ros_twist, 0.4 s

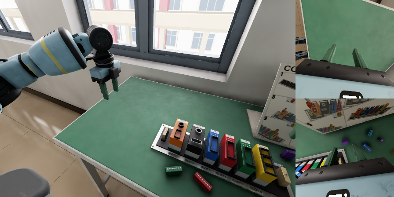R 647 -311 105, -1 0 -100, -5 -100 0, 48. L 550 358 147, 1 0 -100, 100 -1 1, 53. Base. Camera 218 37 443, 73 34 -60, 42 -91 0

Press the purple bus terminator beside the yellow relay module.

right_twist: {linear: {x: -0.019, y: 0.004, z: -0.057}, angular: {x: 0.00, y: 0.00, z: 0.17}}
right_gripper: {position: 0.048}
left_twist: {linear: {x: 0.000, y: 0.000, z: 0.001}, angular: {x: 0.00, y: 0.00, z: 0.00}}
left_gripper: {position: 0.053}
cmd_vel: {linear: {x: 0.000, y: 0.000}, angular: {z: 0.000}}
